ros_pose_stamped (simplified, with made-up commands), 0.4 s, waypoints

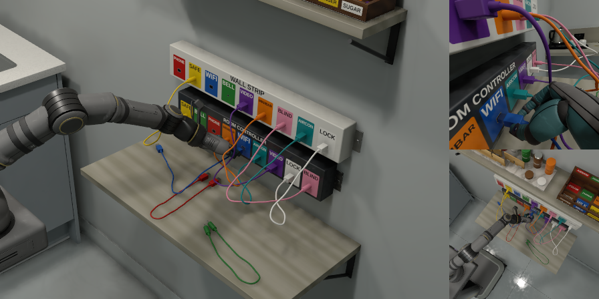R 693 -241 141, 76 0 -65, -2 -100 -3, 5, tips 13 27 104, 13 51 105, 5 38 53. Base. Camera -403 -1266 1139, 60 58 -55, 71 -70 3
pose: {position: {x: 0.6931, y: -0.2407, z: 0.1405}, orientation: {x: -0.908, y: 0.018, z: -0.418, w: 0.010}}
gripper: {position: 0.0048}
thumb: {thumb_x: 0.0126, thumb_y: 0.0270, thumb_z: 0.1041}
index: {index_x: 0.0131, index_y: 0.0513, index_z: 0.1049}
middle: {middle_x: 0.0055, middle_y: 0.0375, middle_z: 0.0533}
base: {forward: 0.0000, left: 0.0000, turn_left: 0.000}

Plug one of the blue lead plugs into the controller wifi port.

pose: {position: {x: 0.6976, y: -0.2402, z: 0.1403}, orientation: {x: -0.908, y: 0.018, z: -0.419, w: 0.010}}
gripper: {position: 0.0000}
thumb: {thumb_x: 0.0132, thumb_y: 0.0362, thumb_z: 0.1020}
index: {index_x: 0.0146, index_y: 0.0429, index_z: 0.1028}
middle: {middle_x: 0.0054, middle_y: 0.0376, middle_z: 0.0535}
